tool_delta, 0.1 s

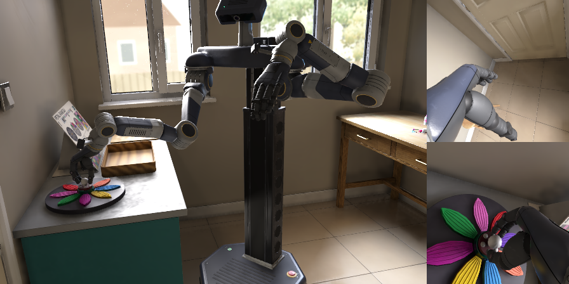R -488 478 1186, 1 100 0, -94 1 34, 31, tips 15 24 124, 24 70 125, 6 70 125, -9 40 60, -22 41 53. L 143 204 983, 0 100 0, 61 0 79, 96, tips 15 12 123, 21 -106 124, 4 -106 125, -13 -107 122, -28 -104 102. Base. Camera 547, -1 28 96, 100 4 0

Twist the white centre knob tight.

R499500499499500449502t500499500i499500500m500500500r499501503l501500503 L500500500 B500500500
